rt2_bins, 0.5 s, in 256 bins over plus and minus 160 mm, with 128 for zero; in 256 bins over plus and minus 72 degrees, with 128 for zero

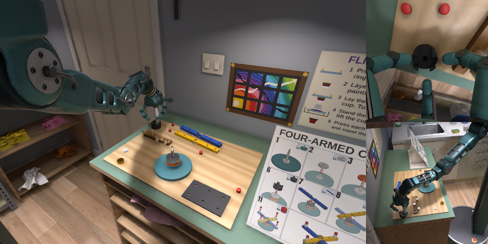R 517 434 52, -1 0 -100, -98 -22 1, 57, tips 0 -37 142, 32 18 142, -32 18 142. Base. Camera 115 -361 547, 51 70 -50, 80 -59 -1

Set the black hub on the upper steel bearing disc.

0 130 130 113 128 127 139 158 128 128 128 128 128 128 128 128 128 128 128 128
